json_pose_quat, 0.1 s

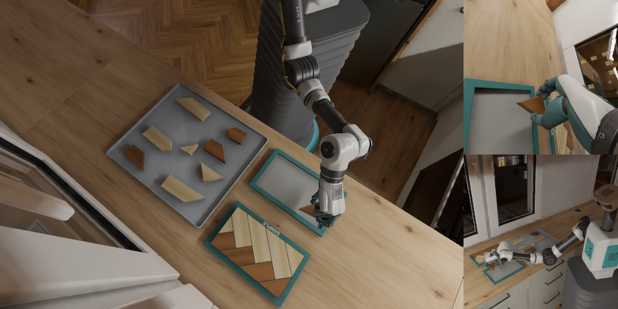R 645 -323 68, 0 -31 -95, 100 -8 3, 38, tips 15 19 124, 24 72 125, 6 72 126, -10 42 57, -22 42 51. Base. Camera 701 -620 851, -38 15 -91, 38 92 -1
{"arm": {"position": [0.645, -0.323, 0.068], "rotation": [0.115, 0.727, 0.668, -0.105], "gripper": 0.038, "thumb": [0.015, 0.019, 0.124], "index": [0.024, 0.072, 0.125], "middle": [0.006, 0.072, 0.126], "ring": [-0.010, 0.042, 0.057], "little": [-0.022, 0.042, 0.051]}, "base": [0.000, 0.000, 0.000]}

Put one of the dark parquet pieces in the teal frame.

{"arm": {"position": [0.644, -0.326, 0.068], "rotation": [0.114, 0.728, 0.668, -0.103], "gripper": 0.024, "thumb": [0.016, 0.027, 0.123], "index": [0.024, 0.069, 0.125], "middle": [0.006, 0.067, 0.124]}, "base": [-0.001, -0.001, 0.000]}
